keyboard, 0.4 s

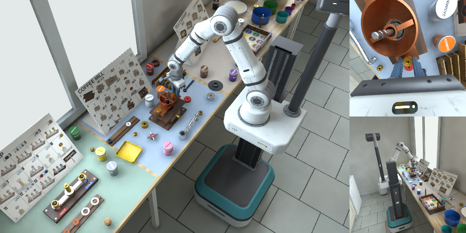R 6 1288 1191, 0 100 0, -61 0 80, 24. Base. Camera 1410, 0 78 62, 100 0 0

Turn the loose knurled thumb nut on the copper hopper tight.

> a1 e45 x8
